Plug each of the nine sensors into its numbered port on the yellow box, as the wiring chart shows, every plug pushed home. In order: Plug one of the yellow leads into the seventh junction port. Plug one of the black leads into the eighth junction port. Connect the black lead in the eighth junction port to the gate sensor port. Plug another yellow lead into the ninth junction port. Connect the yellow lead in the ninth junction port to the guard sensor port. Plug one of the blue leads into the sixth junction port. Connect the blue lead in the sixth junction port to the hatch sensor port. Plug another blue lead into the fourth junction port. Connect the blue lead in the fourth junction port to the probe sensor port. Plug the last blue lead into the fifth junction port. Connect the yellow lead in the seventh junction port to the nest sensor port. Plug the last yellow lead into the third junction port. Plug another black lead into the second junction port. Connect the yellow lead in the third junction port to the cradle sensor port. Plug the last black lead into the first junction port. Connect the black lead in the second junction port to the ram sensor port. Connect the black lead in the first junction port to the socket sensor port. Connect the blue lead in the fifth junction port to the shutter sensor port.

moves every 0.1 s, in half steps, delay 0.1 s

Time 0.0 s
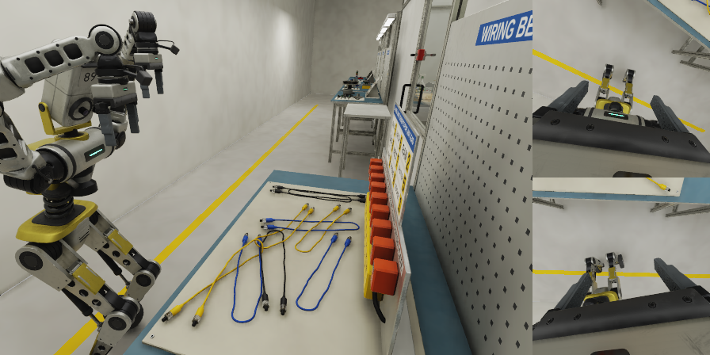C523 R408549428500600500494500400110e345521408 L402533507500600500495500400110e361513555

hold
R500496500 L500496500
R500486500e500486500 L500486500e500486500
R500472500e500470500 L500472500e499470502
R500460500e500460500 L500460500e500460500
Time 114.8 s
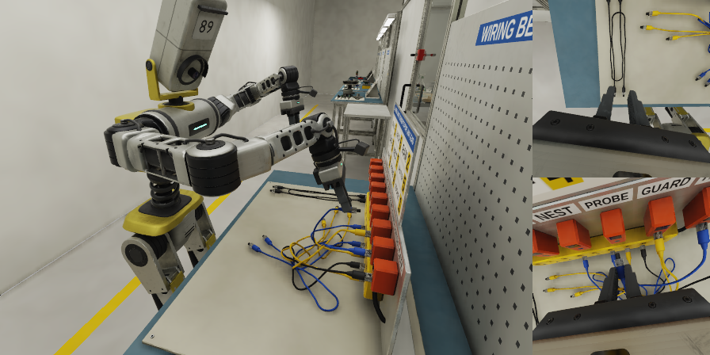C523 R548591412540591487471499404013e473546370 L526571529517598490450500414024e479542591

hold
hold
hold
R507500498
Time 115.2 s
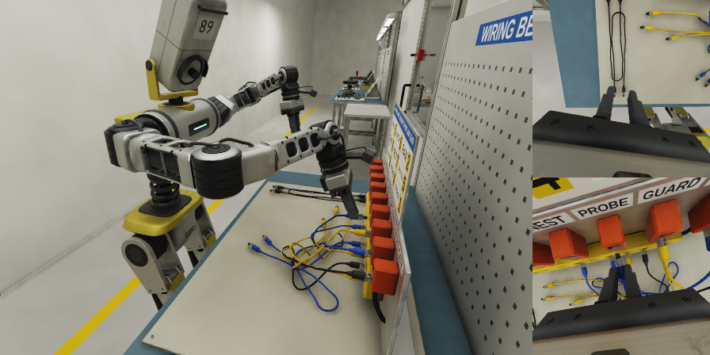C523 R551594411540591487469500405013e474548371 L526571529517598490450500414024e479542591

R514500496
R516500495
R519500494
R521500494
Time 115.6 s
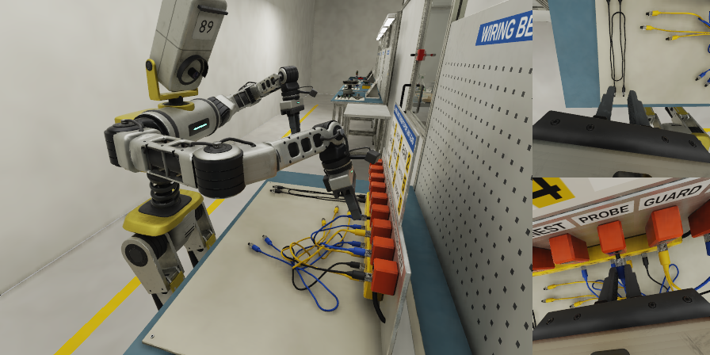C523 R553594410539591487469500405013e475548373 L526571529517598490450500414024e479542591

R525500494
R523500493499500496500
R516500495
R517500493
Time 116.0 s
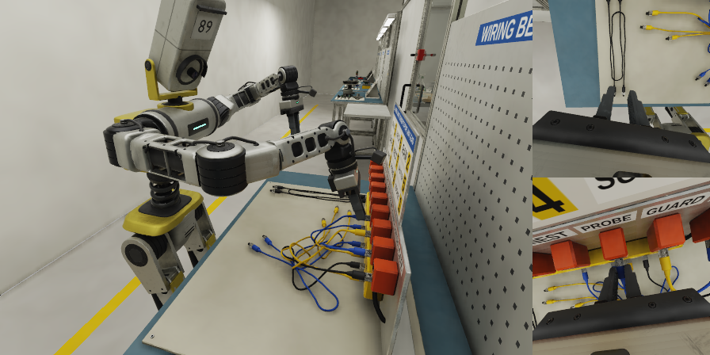C523 R555594409538592487469500405013e476548374 L525571529517598490450500414024e479542591

hold
hold
R519500494498502493509
hold
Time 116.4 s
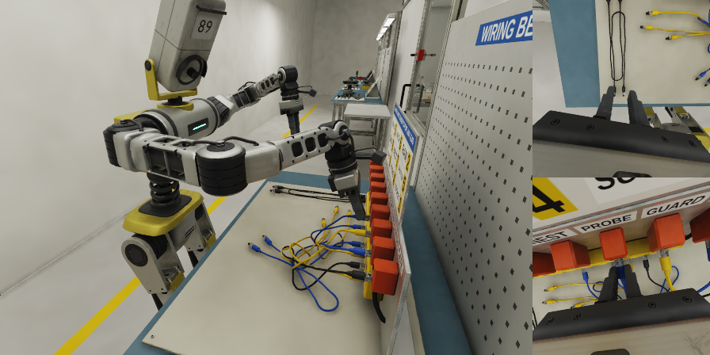C523 R555594409538592487469500405014e477548374 L525571529517598490450500414024e479542591

R515502494499500496500
hold
hold
hold
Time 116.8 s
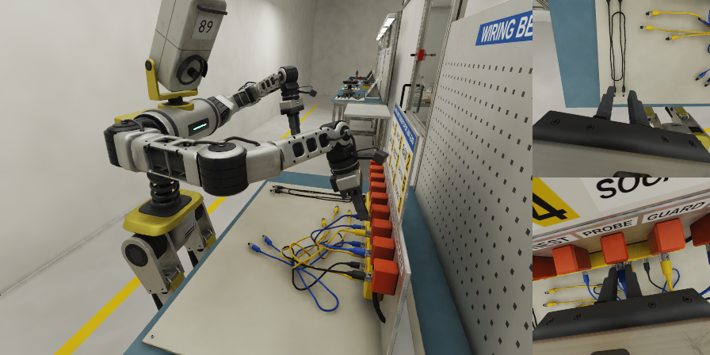C523 R557594409539591487469500405014e477548374 L526571529517598490450500414024e479542591

R503502499 L492510474503478505500
R497502501e496492494 L480522445505454510500
R496502501e496492494 L469530421504436514500
R496502501500500500514 L463532408501424515500
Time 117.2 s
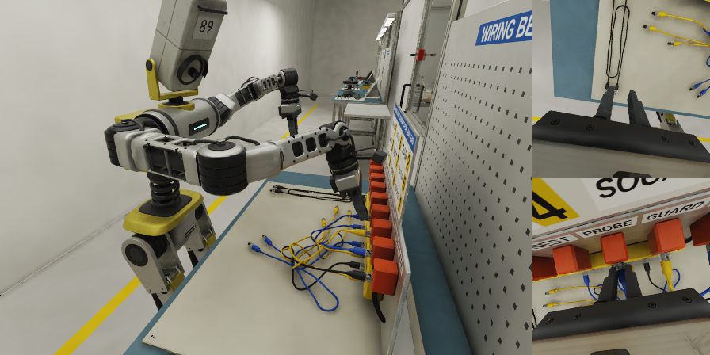C523 R557594409541590487469500405014e476548374 L523574521513599496470500405024e483536588

R496502501499500502510 L461534401499418515500e566414421
R497496501 L461536399499418510500e563420409
R487474500 L465536400501418496500e558424393
R472452497502498501500 L466534403505418485500e551426369
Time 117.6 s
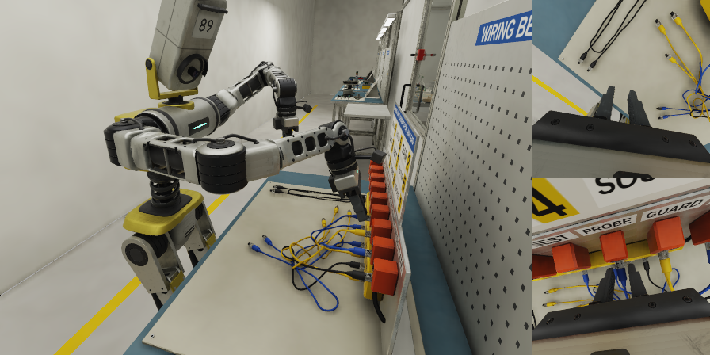C523 R555592409540591487469500405024e476546373 L514583498507600504537501407024e500514565

R438454476503492505500 L466532403507420484500e541430347
R408468453502486507500 L465532400509418486500
R393478442501484509500 L464534398508418490500
R387478440503484511500 L461536399506418496500
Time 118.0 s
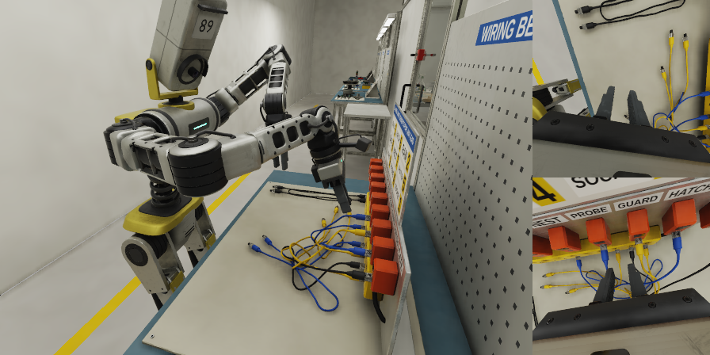C523 R541584402538592490476500403024e468543364 L508589479511598516579501439024e507504539

R385478439503482511500 L461536401505416497500e500504357
R385478439501482511500 L459534398505416497500e489512366
R385480439501482511500 L458534396505416497500
R385480439500482513500 L458534398508418501500
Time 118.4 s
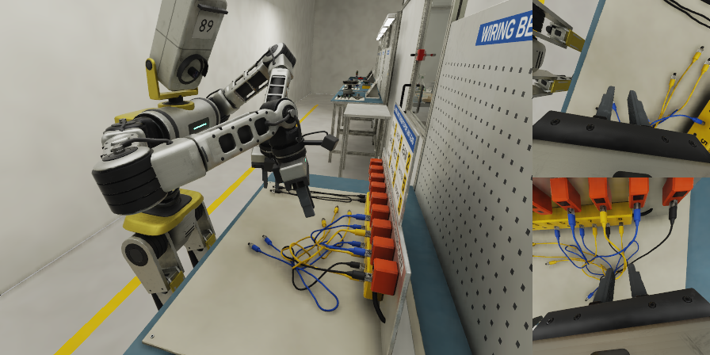C523 R516580389533594496488500401024e446543349 L499597457501597525600500497024e507504507

R385478439500482513500 L459534400513418504500
R386478437501482511500 L460532405517422506500e495574412
R386480437501482511500 L463526421518434508500e507586439
R387480440500482513500 L471520440514450509500e511582459
